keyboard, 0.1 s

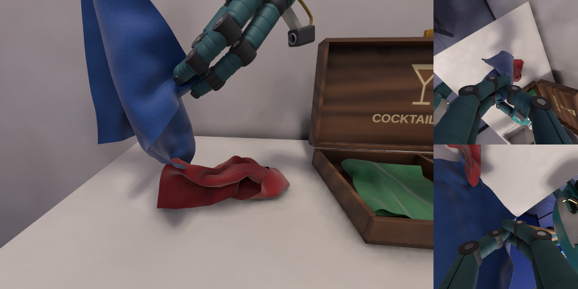R -22 13 214, -60 74 -29, 43 -1 -90, 0, tips 0 -1 145, 12 2 146, -12 5 147. L -119 -167 262, 13 96 24, 61 -27 75, 0, tips 0 -2 143, 12 -1 145, -12 -6 148. Base. Head 6 22. Camera 214, 0 37 93, 100 0 0

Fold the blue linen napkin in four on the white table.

R> d4 r3 s1 e1 l1 L> a1 f2 s1 k1 q2
